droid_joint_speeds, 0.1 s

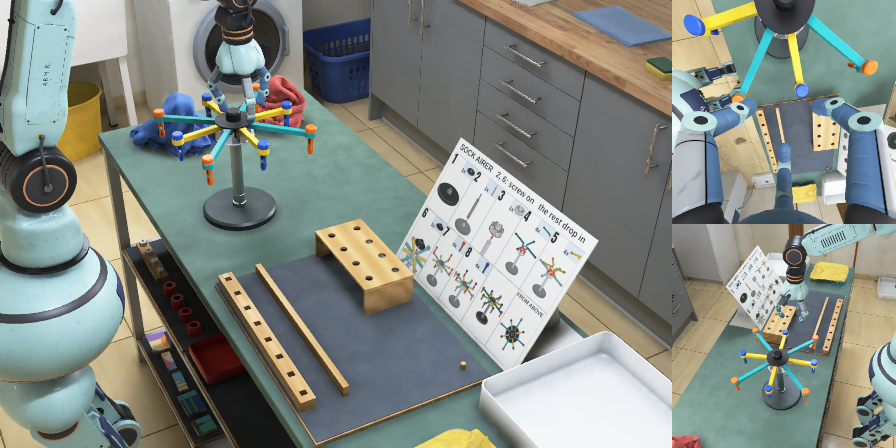R joints -8 5 106 1 62 46, 422 68 341, 4 3 -100, 78 -62 1, 70, tips 0 -43 147, 37 21 147, -37 22 147. Torso joints 315. Base. Camera -159 -1459 1158, 38 73 -56, 89 -46 0

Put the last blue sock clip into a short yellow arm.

[-0.05, -0.10, -0.04, -0.08, 0.24, 0.08, 0.51, 0.000, 0.000, 0.000, 0.000, 0.000, 0.000, 0.000, 0.000, 0.000, 0.000, 0.000, 0.000, 0.00]
